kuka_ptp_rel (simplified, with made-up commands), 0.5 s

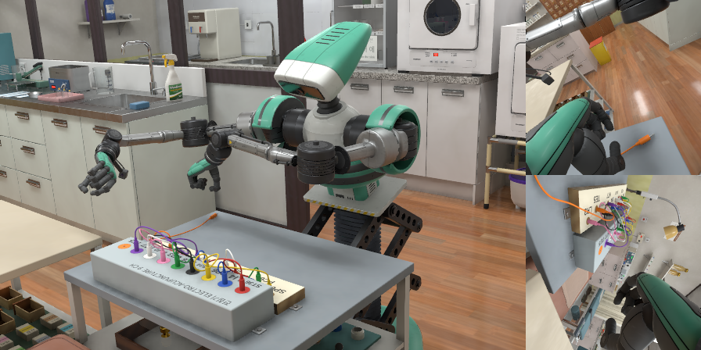R joints 82 72 -56 78 133 -46 -131, 703 -403 175, 90 0 -43, 0 100 -1, 12, tips 17 27 107, 18 66 107, 6 43 74, -10 40 66, -22 39 59. L joints 107 -9 -86 89 83 -54 24, 350 -298 101, -15 -6 -99, -21 98 -3, 9, tips 17 -30 106, 18 -64 108, 6 -44 74, -10 -41 66, -22 -39 60. Torso joints 113. Base. Camera 1573 1043 676, -71 -64 -28, -66 75 -5

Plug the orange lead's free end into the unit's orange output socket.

R: PTP_REL {A1 0.01, A2 0.10, A3 0.02, A4 0.13, A5 0.02, A6 0.03, A7 0.04}
R: GRIP(12.1)
L: PTP_REL {A1 -14.77, A2 -1.73, A3 -0.93, A4 -9.20, A5 11.12, A6 4.13, A7 -9.12}
L: GRIP(8.7)
